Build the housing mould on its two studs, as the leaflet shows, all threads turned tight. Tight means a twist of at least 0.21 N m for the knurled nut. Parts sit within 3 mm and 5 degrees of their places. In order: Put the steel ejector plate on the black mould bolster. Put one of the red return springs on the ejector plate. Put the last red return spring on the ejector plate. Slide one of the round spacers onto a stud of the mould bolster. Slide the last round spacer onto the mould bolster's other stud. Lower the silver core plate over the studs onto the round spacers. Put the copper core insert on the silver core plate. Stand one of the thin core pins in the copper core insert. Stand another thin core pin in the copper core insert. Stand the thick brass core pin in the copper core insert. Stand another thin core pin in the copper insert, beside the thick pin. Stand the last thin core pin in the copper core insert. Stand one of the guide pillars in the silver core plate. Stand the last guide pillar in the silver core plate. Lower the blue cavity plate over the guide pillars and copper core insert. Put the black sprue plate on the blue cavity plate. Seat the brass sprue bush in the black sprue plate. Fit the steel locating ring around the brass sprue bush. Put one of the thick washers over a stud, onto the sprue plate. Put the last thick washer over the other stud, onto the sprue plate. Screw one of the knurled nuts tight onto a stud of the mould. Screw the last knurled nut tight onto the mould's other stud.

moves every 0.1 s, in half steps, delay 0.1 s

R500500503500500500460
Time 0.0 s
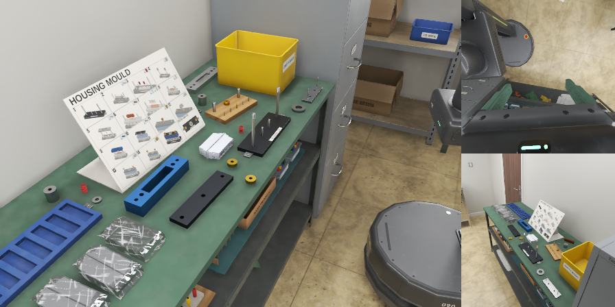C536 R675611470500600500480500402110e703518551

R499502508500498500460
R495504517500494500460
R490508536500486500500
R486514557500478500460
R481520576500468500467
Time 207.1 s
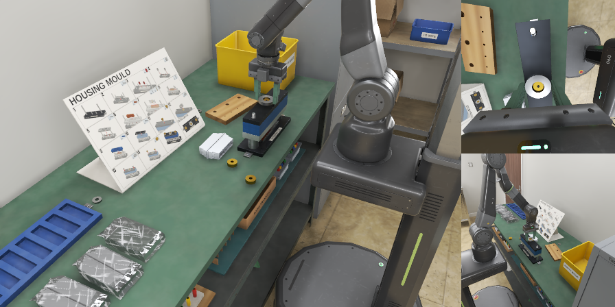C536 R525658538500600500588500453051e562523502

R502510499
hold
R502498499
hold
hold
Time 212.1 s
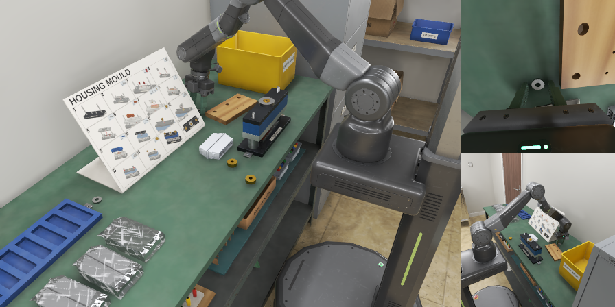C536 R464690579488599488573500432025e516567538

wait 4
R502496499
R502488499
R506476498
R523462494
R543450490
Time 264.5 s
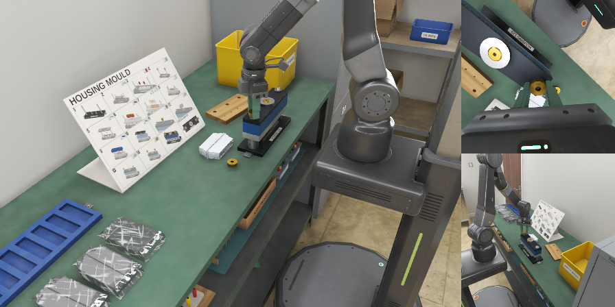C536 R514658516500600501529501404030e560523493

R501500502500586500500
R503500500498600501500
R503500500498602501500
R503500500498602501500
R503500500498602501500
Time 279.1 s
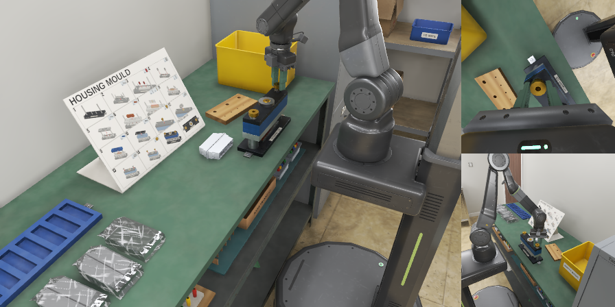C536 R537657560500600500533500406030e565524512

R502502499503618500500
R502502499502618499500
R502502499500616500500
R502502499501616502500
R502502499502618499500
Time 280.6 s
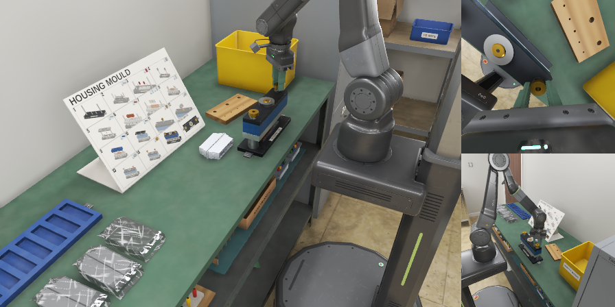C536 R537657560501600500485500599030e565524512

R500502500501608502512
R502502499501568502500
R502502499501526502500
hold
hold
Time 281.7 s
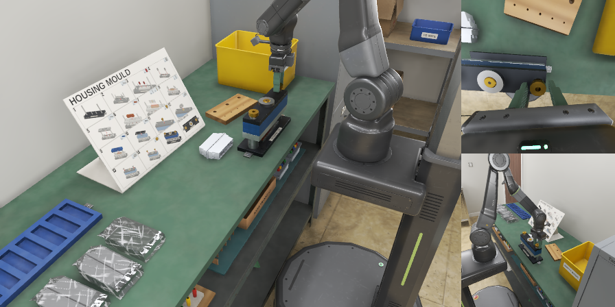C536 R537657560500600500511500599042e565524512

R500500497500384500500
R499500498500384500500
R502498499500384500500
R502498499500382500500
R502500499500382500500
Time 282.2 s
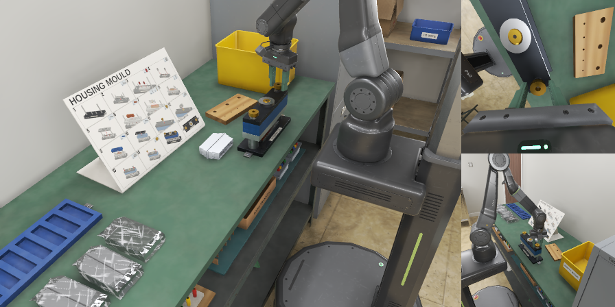C536 R537657560500600501416500554042e565524512

R500500500500384500500
R500500500500384500500
R502498499499384498500
R502498499500384497500
R500500497500382500500
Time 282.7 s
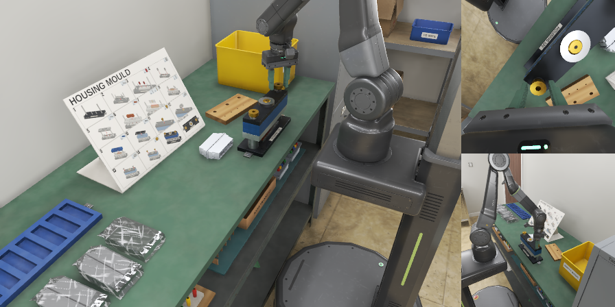C536 R537657560501600501414501449042e565524512

R500500497500382500500
R502498499500384500500
R500498500500384500500
R500500500500384500500
R502500499500382500500
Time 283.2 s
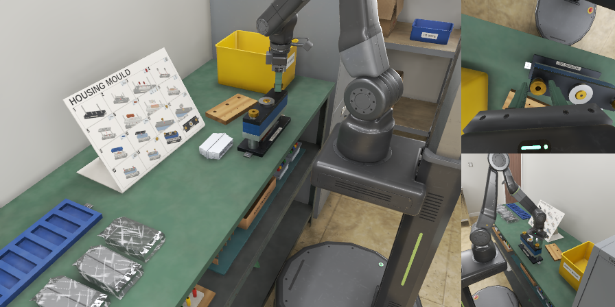C536 R537657560500600500508500400042e565524512

R502500499500382500500
R502500499502384499500
R500498497502384499500
R500498497499384498500
R500500500499384498500
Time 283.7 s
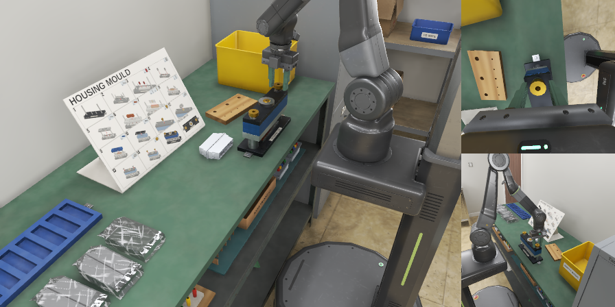C536 R537657560500600500593500464042e565524512

R500500500500382500500
R502498499500382500500
R502498499500392500460
R502500499500434500460
R500500500500476500460
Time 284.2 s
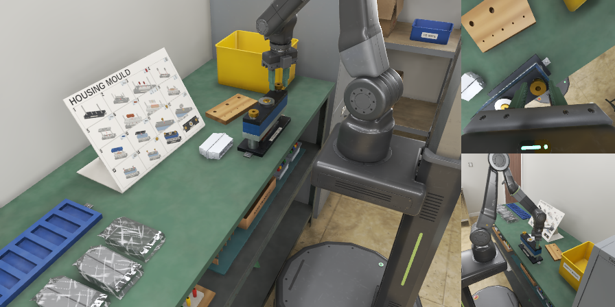C536 R537657560500600501583499555042e565524512

hold
R502498499500500500462
hold
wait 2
R502500499500550500500
R502500499500600500500
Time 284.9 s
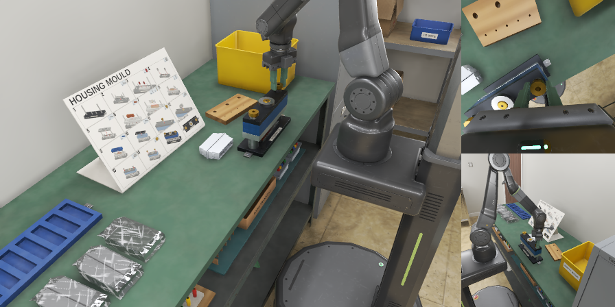C536 R537657560500600501585499553031e565524512

R500500497501616502500
R500500497501616502500
R500500497500616500500
R500500497500618500500
R500500497501618502500
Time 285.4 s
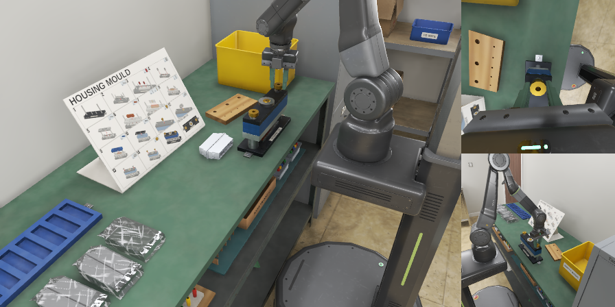C536 R537657560501600501586500448031e565524512

R500500497501616502500
R499500498501616502500
R499500498501618502500
R499500498501618502500
R500500500501616502500
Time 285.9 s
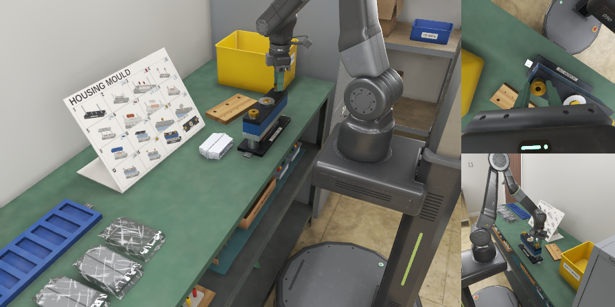C536 R537657560501600500491500400031e565524512

R500500500501616502500
R500500500503618500500
R500500500503618500500
R500500500503616500500
R500500500503616500500
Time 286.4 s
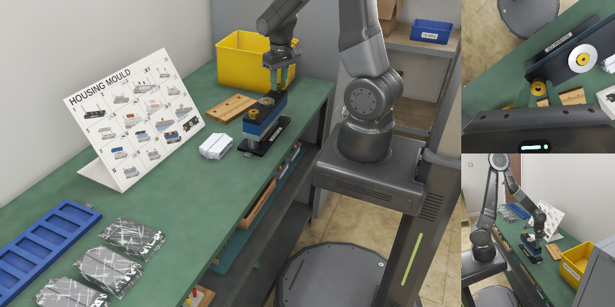C536 R537657560500600500407500464031e565524512

R500500500501616502500
R500500500500618500500
R500500500500618500500
R500500500501616502500
R502500499500616500500
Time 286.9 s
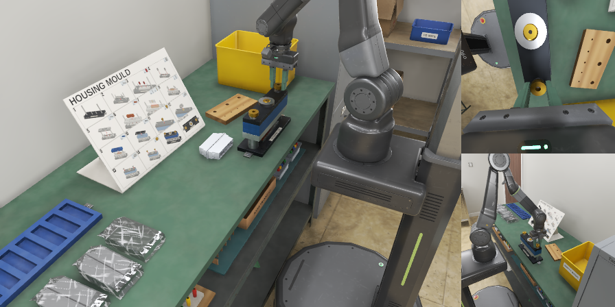C536 R537657560500600500427500568031e565524512

R502500499500618500500
R502500499503618500500
R502500499503616500500
R502500499501608502512
R502500499501568502500
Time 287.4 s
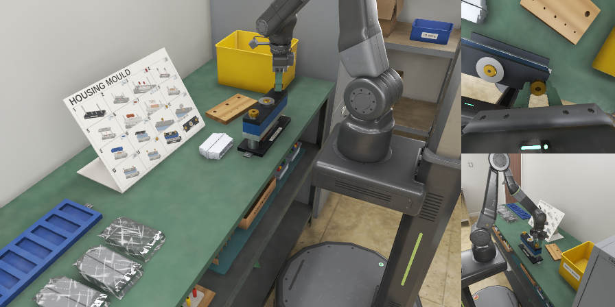C536 R537657560500600500528500596031e565524513

R502498499502524499500
hold
hold
hold
hold
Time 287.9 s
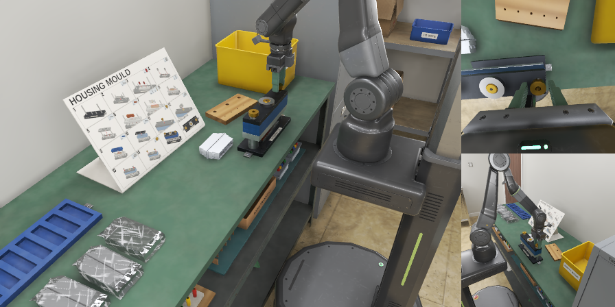C536 R537657560501600501546499589043e565524512

hold
R502500499500450500500
R502500499500402500500
R500500500500386500500
R500500500500384500500
R502498499500382500500
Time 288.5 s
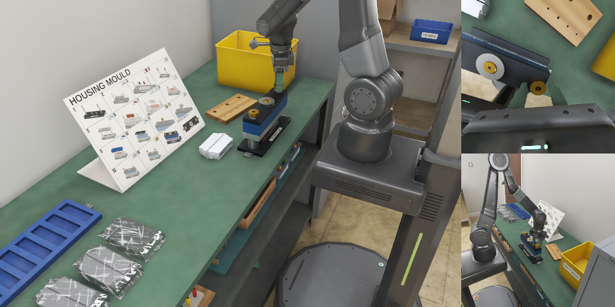C536 R537657560500600501478499598043e565524512

R500498497499382498500
R499500498499384498500
R500500500500384500500
R502498499500382500500
R502498499499382498500
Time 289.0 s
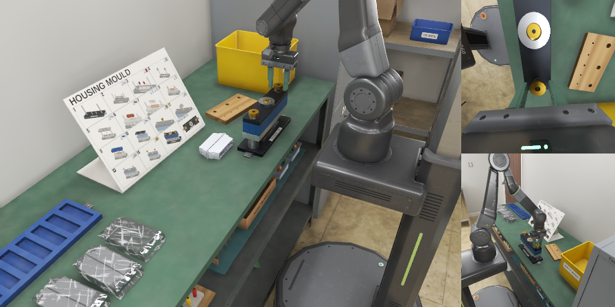C536 R537657560500600501403500523043e565524512

R502500499499384498500
R502500499500384500500
R502500499500384500500
R500498497500384500500
R499500498500382500500
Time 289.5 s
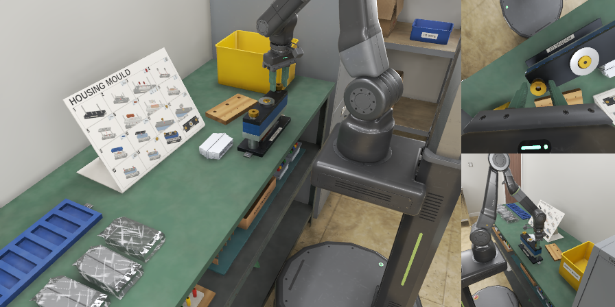C536 R537657560500600501436500423043e565524512

R500500500500382500500
R500500500499384498500
R502498499500384497500
R502498499500384500500
R502498499500384500500
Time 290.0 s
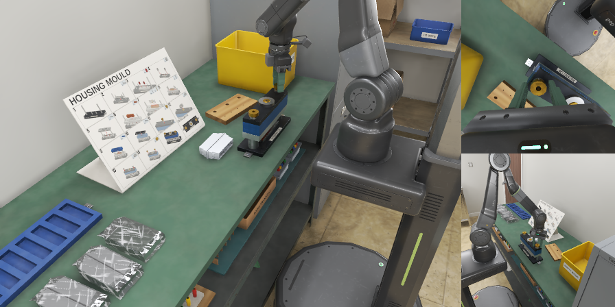C536 R537657560501600500541500409043e565524512

R502500499500382500500
R500500497500382500500
R500500497500384500500
R500498500500384500500
R500498500500384500500
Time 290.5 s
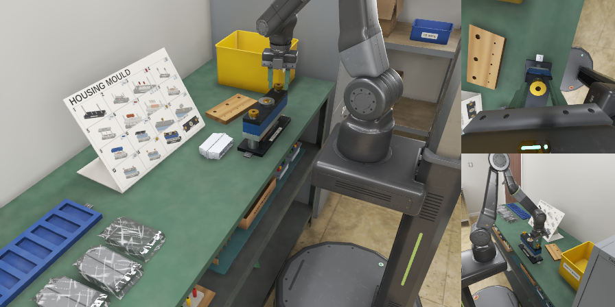C536 R537657560500600500600500496043e565524512

R502500499500392500460
R502500499500432500460
R502498499500476500460
hold
hold
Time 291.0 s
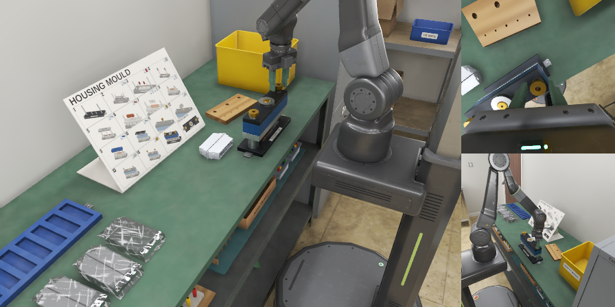C536 R537657560500600500582500557033e565524512

R502500499500500500490
R502500499500500500490
R502500499500500500490
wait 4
R502500499500550500500
R502500499500600500500
R502500499500616500500
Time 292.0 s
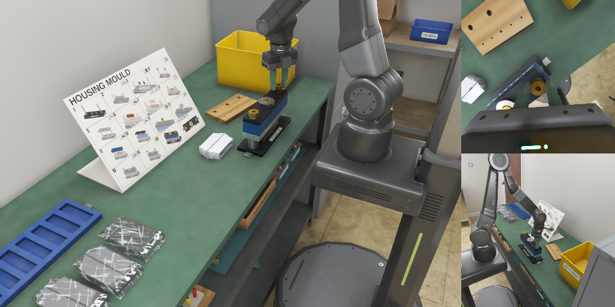C536 R537657560500600500597500523031e565524512

R502500499500616500500
R502500499501616502500
R502500499501616502500
R502500499500618500500
R502500499500618500500
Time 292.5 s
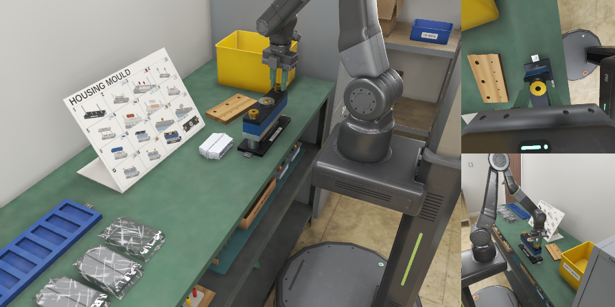C536 R537657560500600500564500423031e565524512

R502500499501616502500
R502500499501616502500
R500500500501618502500
R500500500500618500500
R500500500500616500500
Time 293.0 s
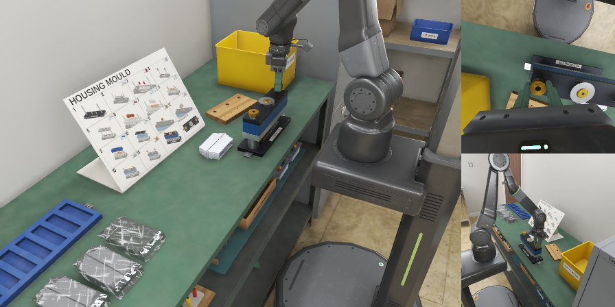C536 R537657560500600500459500409031e565524513

R500500500503616500500
R500500500503618500500
R502500499501618502500
R502500499500616500500
R502500499500616500500
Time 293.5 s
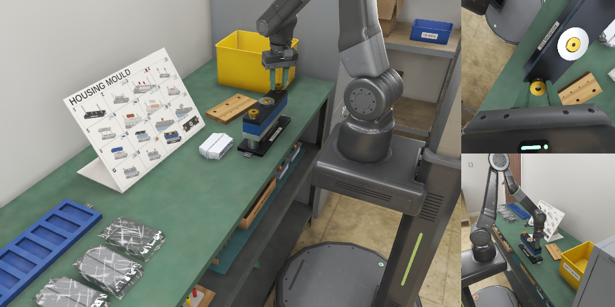C536 R537658560500600500400500497031e565524512

R502500499500616500500
R502500499500616500500
R502500499501618502500
R502500499501618502500
R502500499501616502500
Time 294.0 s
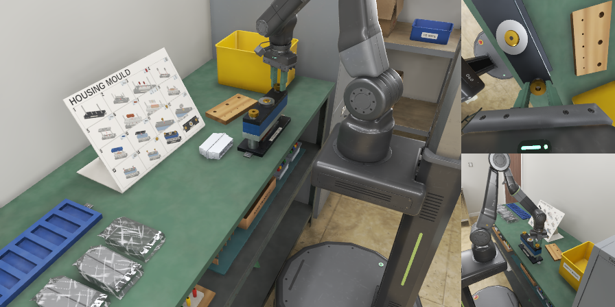C536 R537658560500600500453500588031e565524513

R502500499501616502500
R502500499501618502500
R502500499503610500512
R502500499502568499500
hold
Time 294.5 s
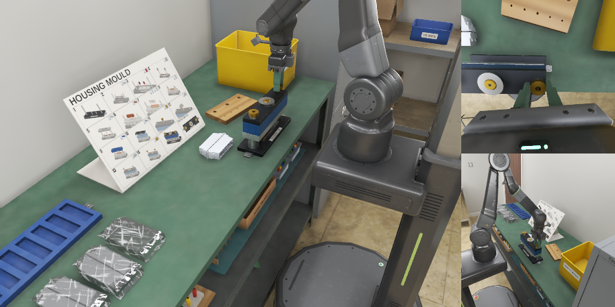C536 R537658560500600500545500589031e565524513

hold
R500500500
hold
hold
hold
R502498499500452500500
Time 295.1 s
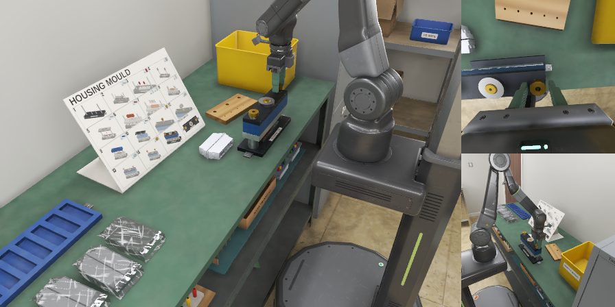C536 R537658560501600500546499589043e564524513

R502498499500402500500
R502500499500384500500
R499500498500384500500
R499500498500384500500
R502498499500382500500
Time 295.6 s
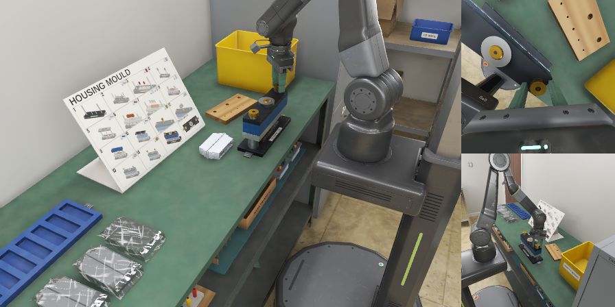C536 R537658560500600501447499585043e565524513

R502498499499382498500
R502500499499384498500
R500500500500384500500
R502500499500384500500
R502498499500384500500
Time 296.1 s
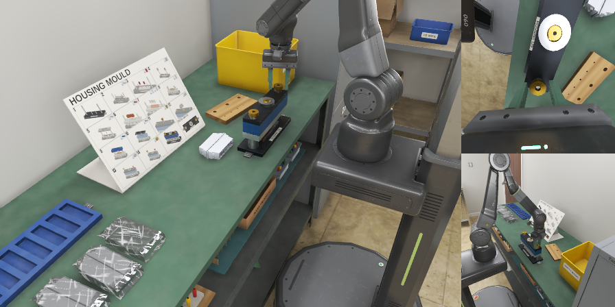C536 R537658560500600501400500490043e565524513

R499498498499382498500
R499500498499382498500
R502500499500384500500
R502498499500384500500
R502498499500384500500
